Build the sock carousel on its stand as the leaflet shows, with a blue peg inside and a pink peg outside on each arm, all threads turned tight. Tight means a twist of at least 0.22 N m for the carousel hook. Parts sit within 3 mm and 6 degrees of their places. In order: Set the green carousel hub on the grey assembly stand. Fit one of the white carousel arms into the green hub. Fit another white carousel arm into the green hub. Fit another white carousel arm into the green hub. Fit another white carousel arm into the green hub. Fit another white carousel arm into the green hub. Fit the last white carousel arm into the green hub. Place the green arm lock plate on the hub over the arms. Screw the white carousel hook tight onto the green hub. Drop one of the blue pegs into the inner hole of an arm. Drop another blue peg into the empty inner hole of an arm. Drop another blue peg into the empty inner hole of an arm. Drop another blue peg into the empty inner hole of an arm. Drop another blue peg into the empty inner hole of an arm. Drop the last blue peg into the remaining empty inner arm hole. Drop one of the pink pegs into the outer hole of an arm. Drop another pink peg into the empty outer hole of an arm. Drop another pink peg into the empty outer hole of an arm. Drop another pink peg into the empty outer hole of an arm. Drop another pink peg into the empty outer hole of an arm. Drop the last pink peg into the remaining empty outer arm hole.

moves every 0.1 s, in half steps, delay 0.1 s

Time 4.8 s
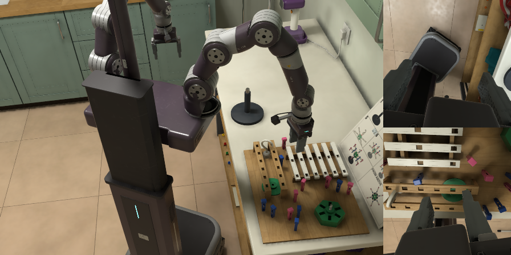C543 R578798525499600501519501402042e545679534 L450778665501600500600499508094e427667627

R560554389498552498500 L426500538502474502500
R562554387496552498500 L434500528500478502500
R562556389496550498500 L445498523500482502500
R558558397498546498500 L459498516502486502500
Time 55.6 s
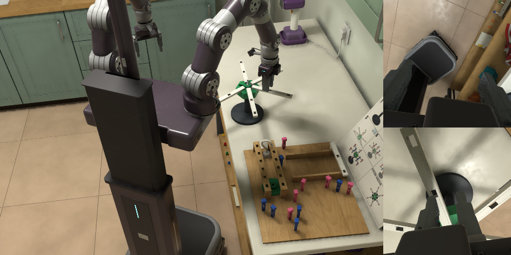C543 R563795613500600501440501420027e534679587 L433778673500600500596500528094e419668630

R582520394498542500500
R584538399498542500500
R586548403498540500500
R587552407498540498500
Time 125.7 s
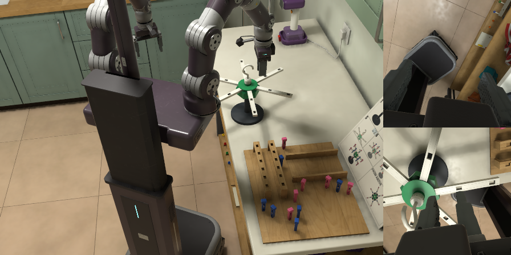C543 R556774609500600501502501400026e522666576 L433778673500600500596500528094e419668630

R566550388498524498500
R567550386498524498500
R567550386498524498500
R569552386498524498500
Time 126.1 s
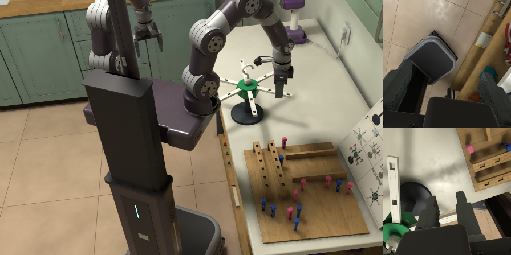C543 R570785586500600501484501401026e535672568 L433778673500600500596500528094e419668630

R569552386498524498500
R569550386498524498500
R567548386498524498500
R567550386496524498500
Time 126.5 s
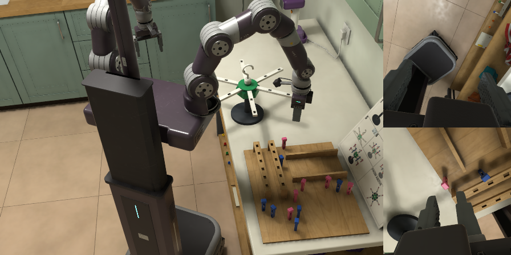C543 R585796562499600501468501405026e548682555 L434778673500600500596500528094e419668630

R568550388496524498500
R568550388498524498500
R569552386498524498500
R566552388498524498500
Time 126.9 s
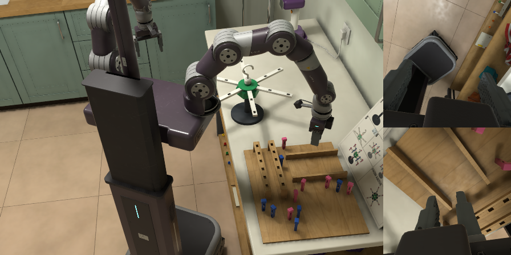C543 R599807539499600501452500412026e558696542 L434778673500600500596500528094e419668630

R560554395498522496500
R553554405498520496500
R540546428498516498500
R527534453498510498500
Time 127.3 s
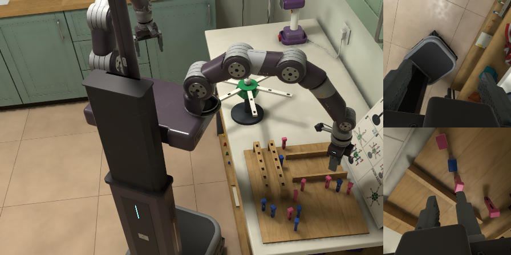C543 R612818518499600501439500421026e564714531 L434778672500600500596500528094e419668630

R513518477
hold
hold
hold
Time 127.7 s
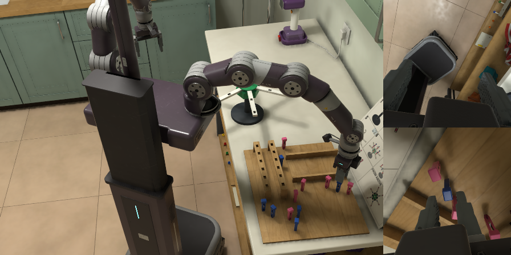C543 R614822514500600500437500423026e565717529 L434778673500600500596500528094e419668630

R498516500
R498532500
R496536500
R498526500
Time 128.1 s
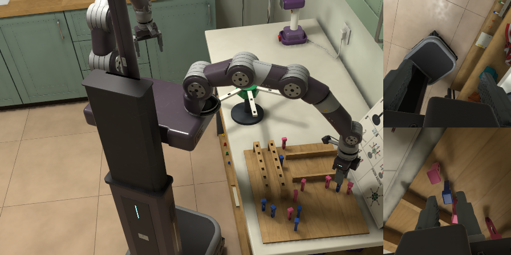C543 R614826514500600500437500423026e565722529 L434778672500600500596500528094e419668630

R496514500
hold
R498498500
R498498500500500498474
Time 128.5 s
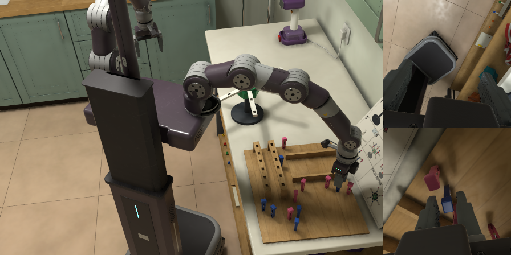C543 R614829514500600500437500423026e566723529 L434778673500600500596500528094e419668630

R498498500
hold
hold
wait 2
R498476500
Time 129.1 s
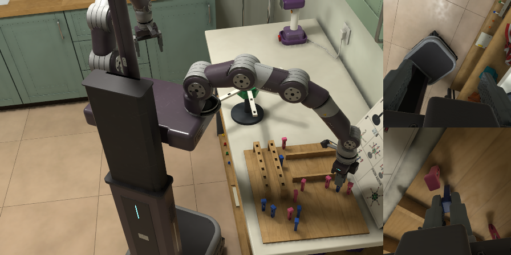C543 R614829514501600500437500423013e565723529 L434778673500600500596500528094e419668630

R498452500
R492418506
R479398515
R452404539500498502500
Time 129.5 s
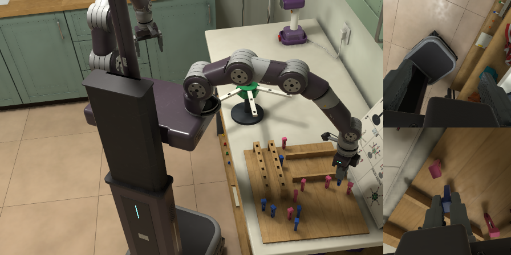C543 R612812517502600499437501422013e563709530 L434778672500600500596500528094e419668630

R424422564500496502500
R407440581500494502500
R401452589
R401460593502496504500
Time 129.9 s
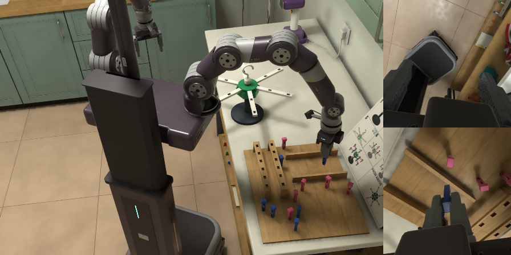C543 R593800534502600499439500420013e553688540 L433778673500600500596500528094e419668630

R403462593502494504500
R406462595502494502500e451438555 Le500502500
R406462597502494502500
R408462599502494502500
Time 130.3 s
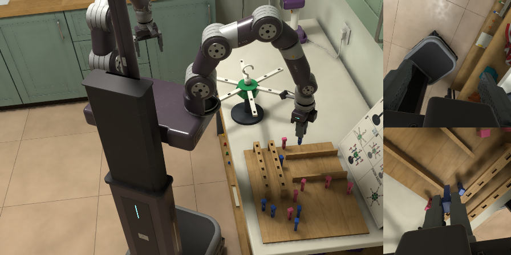C543 R577793551502600499443500418013e541675551 L434778673500600500596500528094e419668630

R410464601502494502500
R414462603502496502500
R416462603502496504500
R418464604504494504500
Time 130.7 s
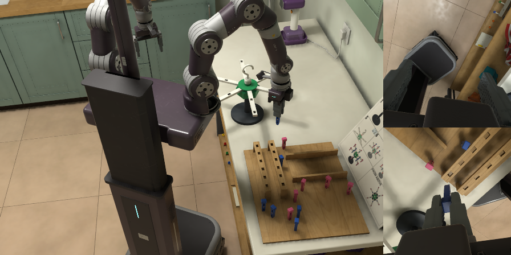C543 R559786573501600498445499416013e527666563 L433778673500600500596500528094e419668630

R422464606504494502500
R424462608504494502500
R426462610502494502500
R428464612502494502500
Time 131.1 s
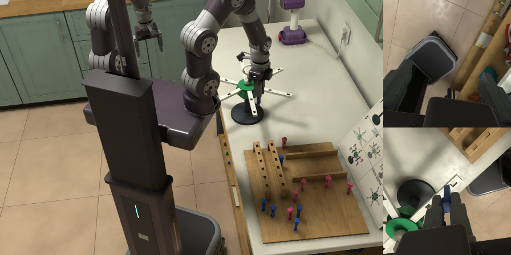C543 R543778596502600498449500414013e514662571 L433778673500600500596500528094e419668630

R431464614504494502500
R433462614504494504500
R435466615
R440494613502496502500
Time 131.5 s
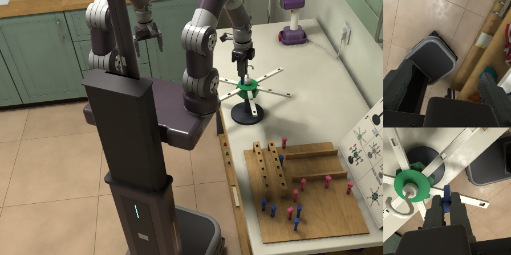C543 R529771620501600499452500412013e507661579 L433778673500600500596500528094e419668630

R446526609502494502500
R452554597
R461568582504496502500
R475562557
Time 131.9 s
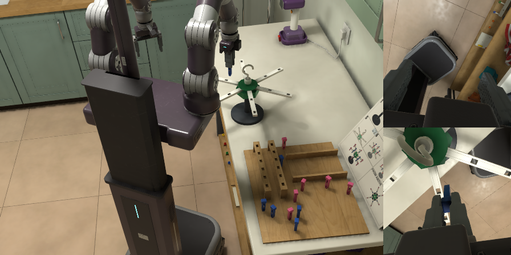C543 R519780640500600499455499411013e505671596 L433778673500600500596500528094e419668630

R484546533
R491524514
hold
hold
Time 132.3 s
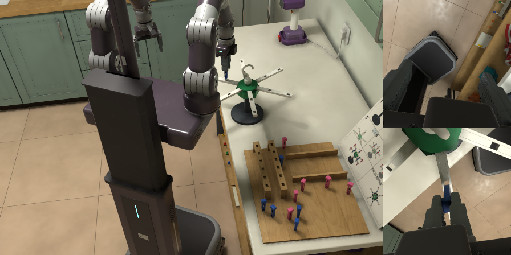C543 R517787645500600500456500410013e505675602 L433778673500600500596500528094e419668630

hold
hold
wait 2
R502498496
hold
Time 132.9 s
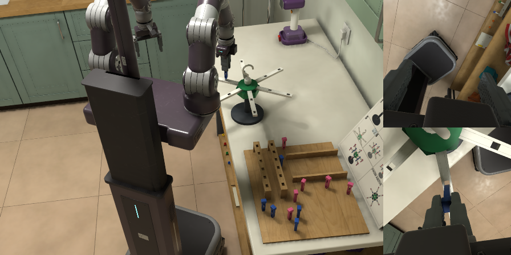C543 R517787645500600500456500410013e506675601 L433778673500600500596500528094e419668630

hold
hold
R498504500
R498508500500500498500
R500514498
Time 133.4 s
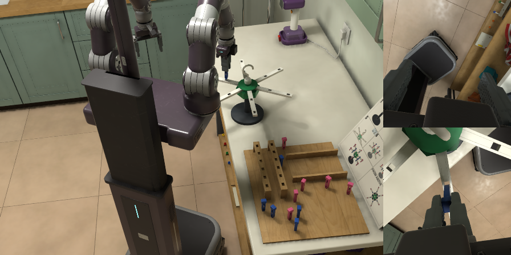C543 R517788645500600500456500410013e505676602 L433778673500600500596500528094e419668630

R500518496
R500528496
R500536498500500500500
R500542496
